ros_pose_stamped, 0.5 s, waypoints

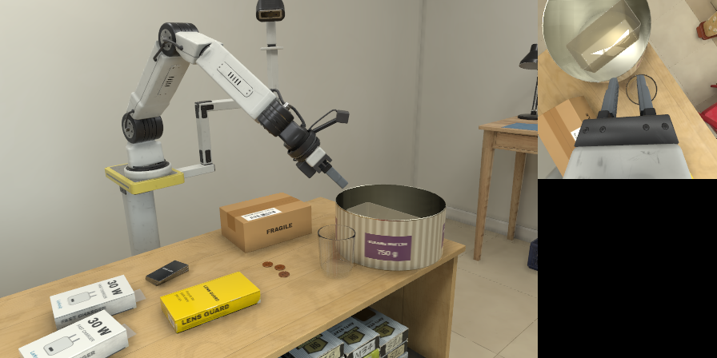R 696 197 1079, 35 59 -73, 87 -50 2, 26. Camera 1292 -419 1339, -78 56 -28, 60 80 -5
pose: {position: {x: 0.6959, y: 0.1974, z: 1.0793}, orientation: {x: -0.803, y: -0.470, z: -0.322, w: 0.176}}
gripper: {position: 0.0260}

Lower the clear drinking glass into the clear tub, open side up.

pose: {position: {x: 0.6828, y: 0.1901, z: 0.9624}, orientation: {x: -0.763, y: -0.533, z: -0.300, w: 0.209}}
